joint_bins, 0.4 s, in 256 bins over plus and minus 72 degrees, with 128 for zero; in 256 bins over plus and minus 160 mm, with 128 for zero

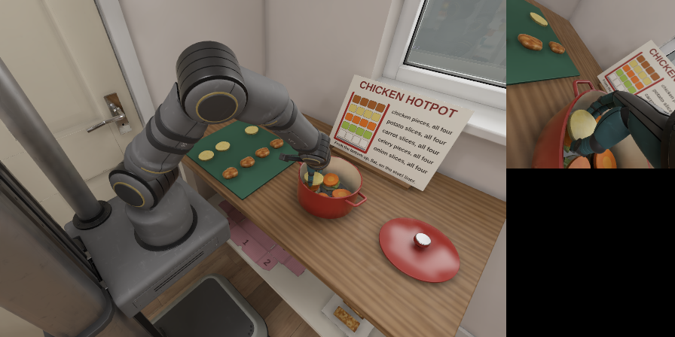R joints 61 34 37 115 34 15 -83, 479 -132 72, 0 0 -100, 95 31 0, 50, tips 13 7 105, 18 69 105, 3 69 105. Torso joints 572. Base. Camera -33 -431 625, 49 56 -67, 72 -69 -4

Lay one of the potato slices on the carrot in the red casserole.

129 133 129 128 127 124 125 111 128 128 128 128 128 128 128 128 128 128 128 128 128
